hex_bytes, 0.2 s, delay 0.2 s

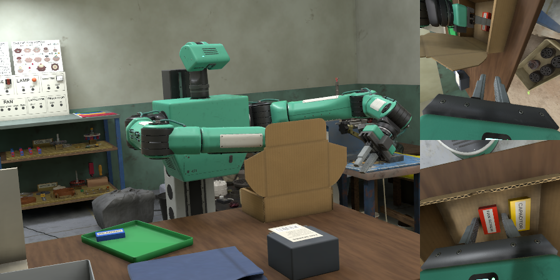R 202 453 1657, 0 100 1, 93 -1 36, 51. L 432 342 1632, -65 64 -41, 61 76 23, 20. Base. Camera 472, -1 14 99, 100 6 0

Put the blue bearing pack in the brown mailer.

80E70B6388027FC8C9889800800800800800800D32800800800
